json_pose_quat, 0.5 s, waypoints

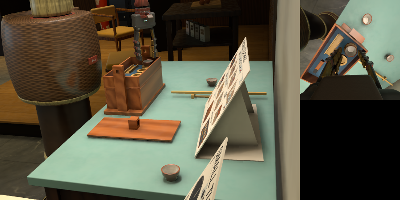R 352 195 954, 0 0 -100, 66 75 0, 57. Base. Camera 1029 -1159 1313, -42 84 -35, 90 42 -9
{"arm": {"position": [0.352, 0.195, 0.954], "rotation": [0.001, -0.352, -0.936, 0.002], "gripper": 0.057}, "base": [0.000, 0.000, 0.000]}

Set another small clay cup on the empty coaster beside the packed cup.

{"arm": {"position": [0.346, 0.207, 1.019], "rotation": [0.004, -0.352, -0.936, -0.001], "gripper": 0.069}}
